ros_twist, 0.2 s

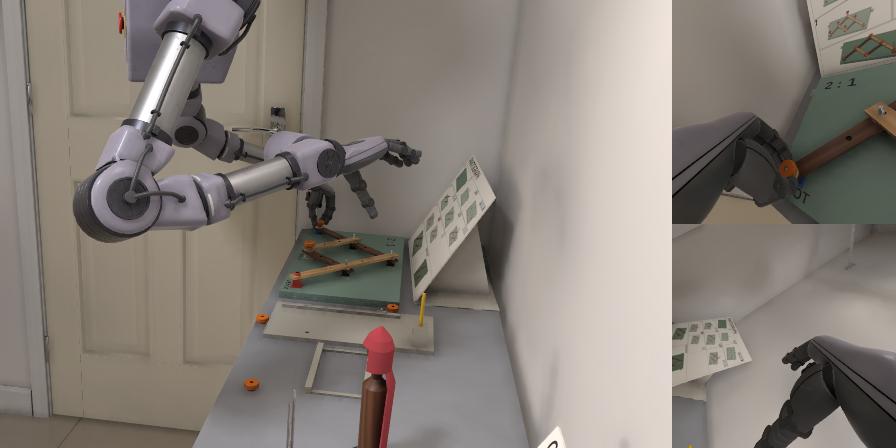R 351 -149 346, 70 8 -71, 60 48 64, 96, tips 15 -12 123, 26 105 124, 5 106 125, -16 106 122, -40 102 103. L 422 533 57, -2 1 -100, -88 -48 1, 19, tips 15 -30 124, 22 -65 126, 5 -63 125, -12 -42 57, -27 -39 52. Base. Camera -109 -1347 690, 28 91 -31, 96 -27 6

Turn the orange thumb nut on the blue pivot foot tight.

right_twist: {linear: {x: 0.000, y: 0.000, z: 0.000}, angular: {x: 0.00, y: 0.00, z: 0.00}}
right_gripper: {position: 0.096}
right_thumb: {thumb_x: 0.000, thumb_y: 0.000, thumb_z: 0.000}
right_index: {index_x: 0.000, index_y: 0.000, index_z: 0.000}
right_middle: {middle_x: 0.000, middle_y: 0.000, middle_z: 0.000}
right_ring: {ring_x: 0.000, ring_y: 0.000, ring_z: 0.000}
right_little: {little_x: 0.000, little_y: 0.000, little_z: 0.000}
left_twist: {linear: {x: -0.002, y: 0.002, z: -0.003}, angular: {x: 0.00, y: 0.01, z: -1.52}}
left_gripper: {position: 0.004}
left_thumb: {thumb_x: 0.000, thumb_y: 0.000, thumb_z: 0.000}
left_index: {index_x: 0.000, index_y: 0.000, index_z: 0.000}
left_middle: {middle_x: 0.000, middle_y: 0.000, middle_z: 0.000}
left_ring: {ring_x: 0.000, ring_y: 0.000, ring_z: 0.000}
left_little: {little_x: 0.000, little_y: 0.000, little_z: 0.000}
cmd_vel: {linear: {x: 0.000, y: 0.000}, angular: {z: 0.00}}
